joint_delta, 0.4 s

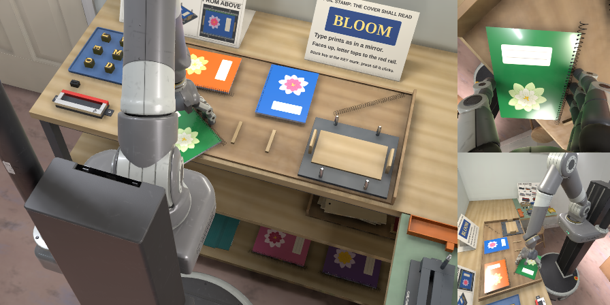R joints -15 40 2 126 -13 16 56, 458 122 30, 1 -1 -100, 82 -58 1, 150, tips 0 -88 176, 30 85 178, 0 85 178, -30 85 179. Torso joints 823. Base. Camera -464 -345 1303, 56 20 -81, 32 -95 -1

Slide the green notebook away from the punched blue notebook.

R464496468516580484607485t500514504i500494502m500493502r500493502 B500500500
